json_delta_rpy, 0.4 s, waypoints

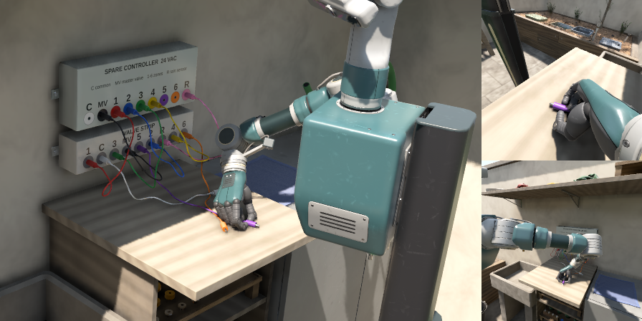R 355 -333 -5, -47 -1 -88, -1 100 -1, 6, tips 18 32 105, 18 62 106, 6 44 73, -10 40 65, -21 39 58. Base. Camera -255 1251 864, 35 -86 -38, -91 -41 9

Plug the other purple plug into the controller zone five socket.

{"arm": {"position": {"x": -0.9, "y": -0.1, "z": -3.3}, "rotation": {"roll": -0.1, "pitch": 0.1, "yaw": 0.0}, "grip": 0.00, "thumb": {"thumb_x": -0.4, "thumb_y": 5.8, "thumb_z": -1.1}, "index": {"index_x": 0.6, "index_y": -5.5, "index_z": -0.6}, "middle": {"middle_x": 0.0, "middle_y": 0.0, "middle_z": -5.1}, "ring": {"ring_x": -0.4, "ring_y": -0.1, "ring_z": -4.0}, "little": {"little_x": 0.8, "little_y": 1.1, "little_z": -3.5}}}
